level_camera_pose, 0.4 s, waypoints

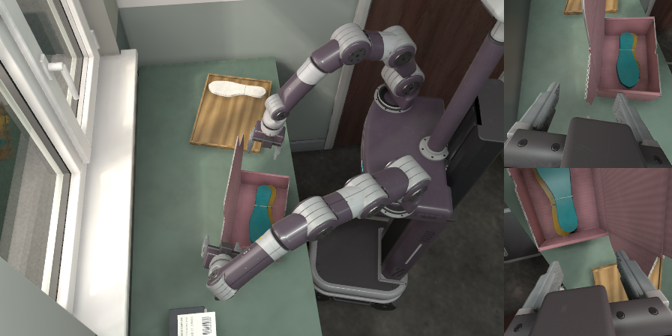R 41 1320 874, -18 98 -5, -97 -17 15, 80. L -83 1286 528, -7 67 74, 95 27 -15, 80. Base. Camera 1541, 0 85 52, 100 0 0
R510830469482598495403483515080 L479822382493567574595527485080 B500500500

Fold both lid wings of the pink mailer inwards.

R502819484474597501405474515080 L479822382493567573595527485080
